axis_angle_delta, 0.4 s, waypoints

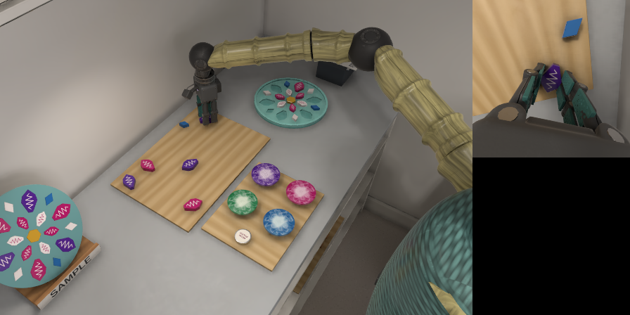R 945 -220 835, -2 0 -100, 90 -43 -2, 34. Base. Camera 142 542 1823, 45 -51 -74, -75 -66 0

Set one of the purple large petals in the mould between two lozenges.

position: 0.0 0.0 1.2; rotation: -0.73 -0.68 -0.02 0.5; gripper: 2.5
base: 0.0 0.0 0.0
